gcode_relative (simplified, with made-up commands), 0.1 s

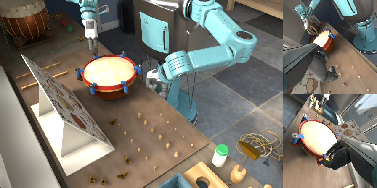R 490 -65 173, 1 0 -100, 65 76 1, 20, tips 15 29 125, 21 63 126, 4 64 125. L 508 337 162, 0 -1 -100, 9 100 -1, 19, tips 17 -23 107, 17 -70 108, 6 -44 74. Base. Camera 1046 800 790, -52 -53 -67, -71 71 -1

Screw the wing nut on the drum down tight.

T1 G91 G1 X0.7 Y0.1 Z-0.4 A0.0 B0.0 C-4.5 S5.2
T2 G91 G1 X0.0 Y0.0 Z0.0 A0.0 B0.0 C0.0 S18.3
